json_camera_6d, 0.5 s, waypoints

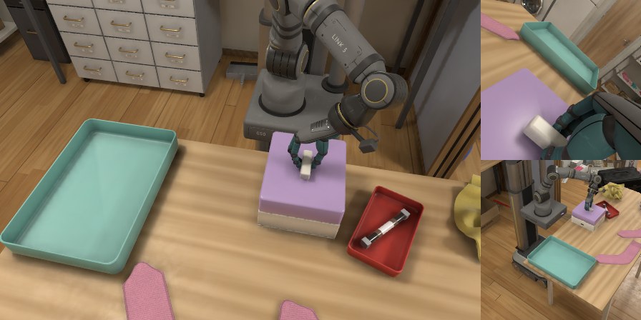R 139 6 750, -2 72 69, -97 -18 17, 16, tips 12 24 105, 18 53 105, 5 52 106. Base. Camera 689, -1 -66 -75
{"arm": {"position": [0.139, 0.006, 0.750], "rotation": [-0.244, 0.670, -0.701, -0.970, -0.180, 0.165], "gripper": 0.016, "thumb": [0.012, 0.024, 0.105], "index": [0.018, 0.053, 0.105], "middle": [0.005, 0.052, 0.106]}, "base": [0.000, 0.000, 0.000]}

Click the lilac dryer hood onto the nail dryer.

{"arm": {"position": [0.140, 0.014, 0.759], "rotation": [-0.244, 0.670, -0.701, -0.970, -0.179, 0.166], "gripper": 0.000, "thumb": [0.014, 0.045, 0.098], "index": [0.018, 0.043, 0.102], "middle": [0.004, 0.046, 0.103]}, "base": [0.000, 0.000, 0.000]}
